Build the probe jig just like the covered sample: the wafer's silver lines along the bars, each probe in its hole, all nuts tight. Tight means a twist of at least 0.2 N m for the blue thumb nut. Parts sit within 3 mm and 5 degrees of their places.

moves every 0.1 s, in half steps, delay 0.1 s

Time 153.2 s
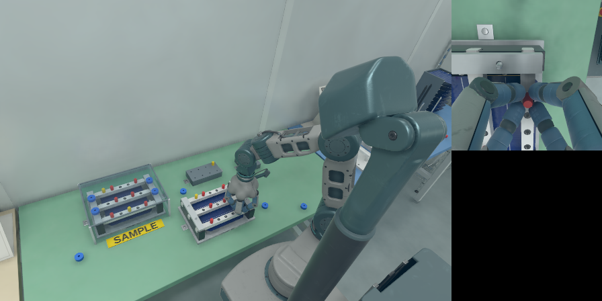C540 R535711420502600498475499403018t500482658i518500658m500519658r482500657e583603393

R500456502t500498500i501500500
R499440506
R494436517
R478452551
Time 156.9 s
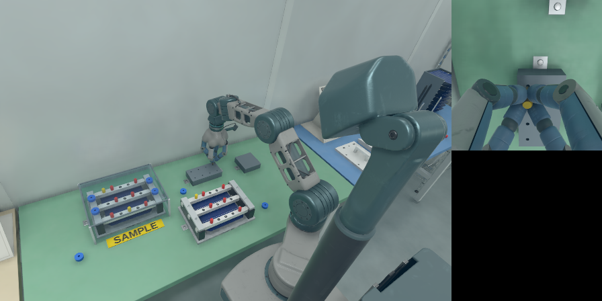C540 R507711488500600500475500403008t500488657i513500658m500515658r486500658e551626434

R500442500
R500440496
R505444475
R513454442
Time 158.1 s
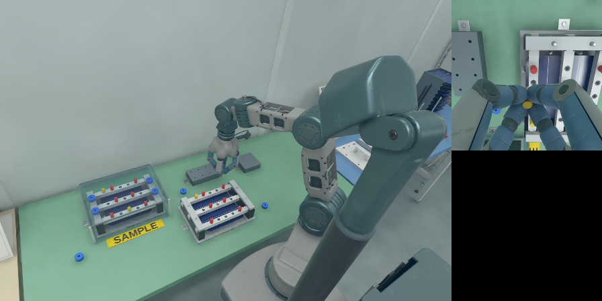C540 R516691445500600501475501403008t500488657i513500658m500515658r486500658e572604404

R525502376
R524512384e545494456
R517530411
R510546448
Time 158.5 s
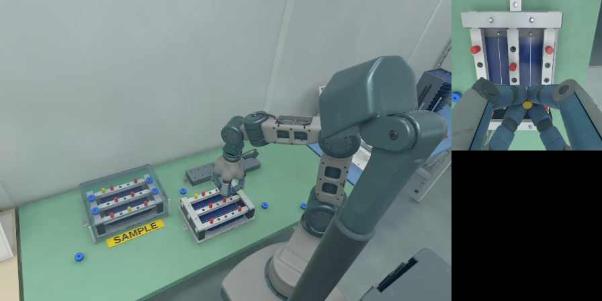C540 R521692417500600501475501403008t500488657i513500658m500515658r486500658e584601391

R502554482
R501550496
R502536498
hold
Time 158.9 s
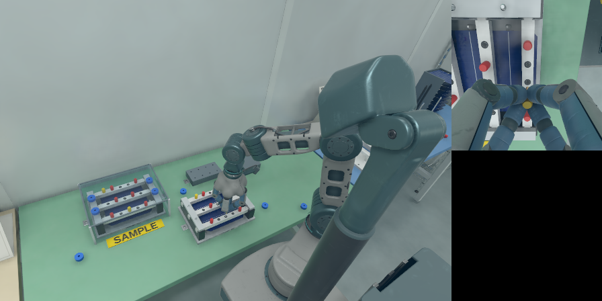C540 R522701412501600500475500403008t500488657i513500658m500515658r486500658e582602392

R500504500
hold
hold
R500506500500500502500
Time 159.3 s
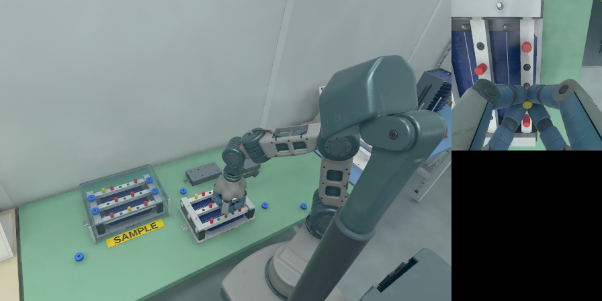C540 R522703412500600500475500403008t500488657i513500658m500515658r486500658e581602392

R500512502502500504500
R500522500
R500528500i491501495r509501495
R500530500
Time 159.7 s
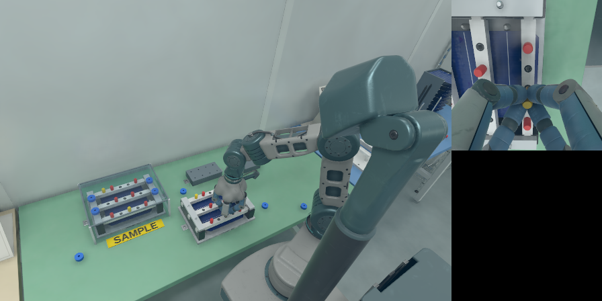C540 R522706412499600501475500403008t500488657i513500658m500515658r486500658e580602392

R502526500
R500514500
R500504500i491501496r509501496
hold
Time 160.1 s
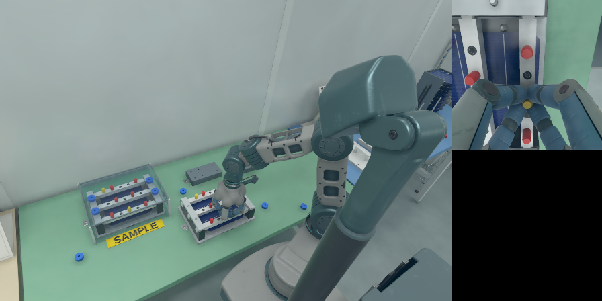C540 R522711412499600501475500403008t500488657i513500658m500515658r486500658e578603393

hold
Rt500502499i495501498m500496498r505501498
Rt500501500i500500499m500499500r500500499
Rt500498500i502500500m500502500r498500500
Rt500496500i504500500m500504500r496500500
Rt500489499i511500499m500510499r490500499
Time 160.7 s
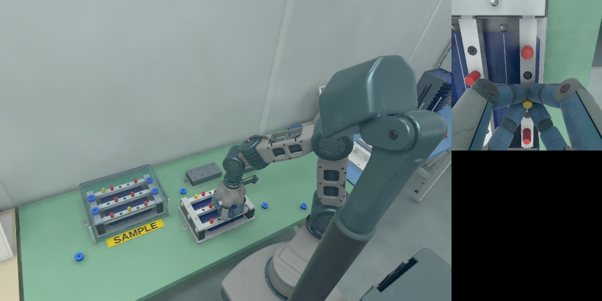C540 R522711412499600501475501403012t500486657i515500658m500517658r484500658e578603393

R500498500t500486500i514500500m500513500r487500500
R500480500i510500500m500509500r490500500
R500460500
R506442503
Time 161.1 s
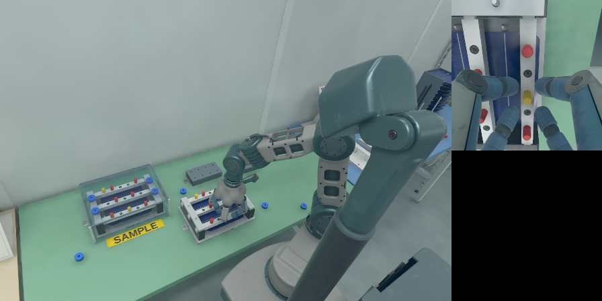C540 R522707412498600501475501403037t500472657i527500658m500528658r473500658e580602392

R516438512
R546454533
R577474551
R596490563498500498500
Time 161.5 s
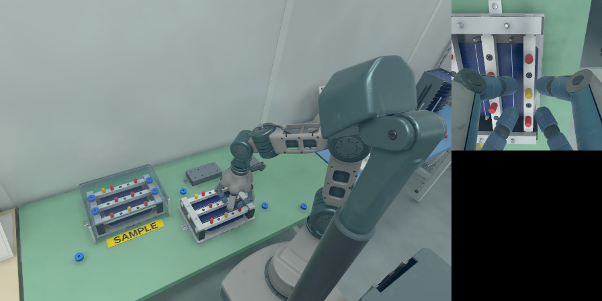C540 R529698417498600501475501403037t500472657i528500658m500528658r472500658e587601390

R601498566
R601502568
R599504566502502498500
R590518557
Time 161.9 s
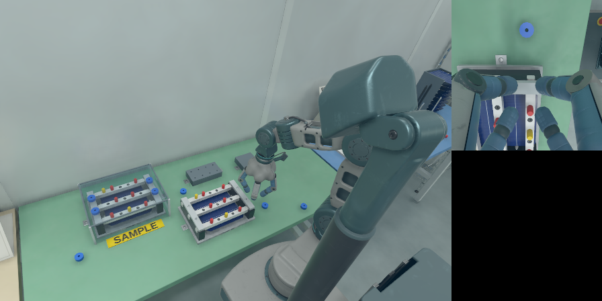C540 R550697431499600500475499403037t500472657i528500658m500528658r472500658e597600386

R574536547
R544550529500500498500
R518560512
R502564504e482514530
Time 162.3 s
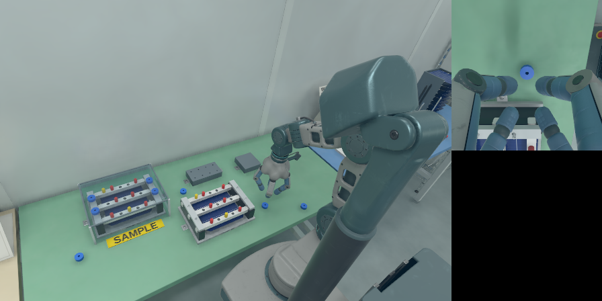C540 R563705439499600499475499403037t500472657i528500658m500528658r472500658e598601388

R500562500
R500554498502500500500
R498546500
R498526500
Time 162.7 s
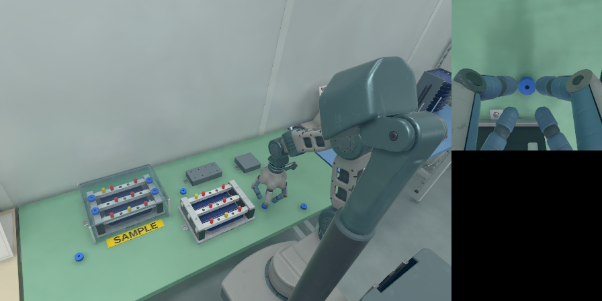C540 R563719439500600500475500403037t500472657i528500658m500528658r472500658e592604396

R500508500
hold
R500500500
hold
R500508498
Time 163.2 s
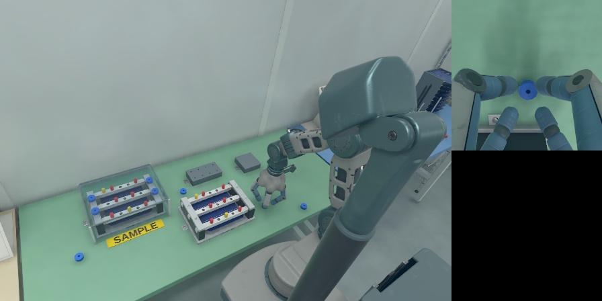C540 R563720439500600500475500403037t500472657i528500658m500528658r472500658e592604397

R500522498
R500532500
R500532500
R500522500
